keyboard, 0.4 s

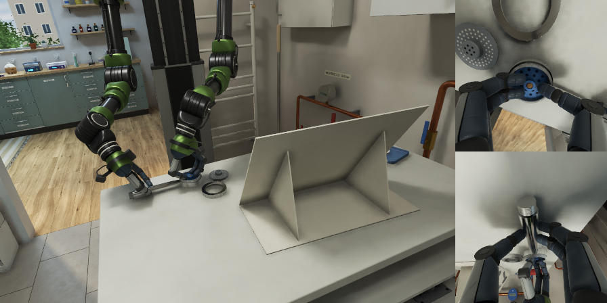R -286 457 740, 44 88 17, -37 0 93, 16, tips 0 -17 145, 12 17 146, -12 14 145. L -157 458 791, 3 100 3, -72 4 -70, 17, tips 0 18 129, 12 -16 130, -12 -16 130. Base. Camera 480, -3 43 90, 100 8 0

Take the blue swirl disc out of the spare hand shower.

R> x15 L> x9 thumb 0 -5 0 index 0 5 0 middle 0 5 -1
